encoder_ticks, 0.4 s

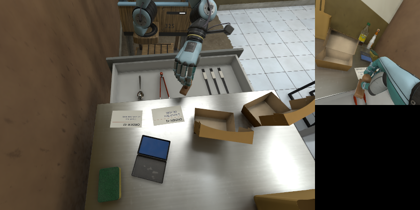R joints -73 12 -41 122 -78 35 130, 764 151 245, 38 3 -93, 82 -47 32, 22, tips 15 27 124, 21 63 126, 4 65 126, -12 57 122, -27 58 109. Torso joints 473. Camera 1126 43 702, -48 -2 -88, -3 100 -1
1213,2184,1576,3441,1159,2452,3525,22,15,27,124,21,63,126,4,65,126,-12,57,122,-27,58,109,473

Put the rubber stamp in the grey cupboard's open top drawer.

1144,2330,1635,3445,1312,2593,3710,8,18,53,115,20,45,120,5,54,122,-12,57,122,-27,58,109,474
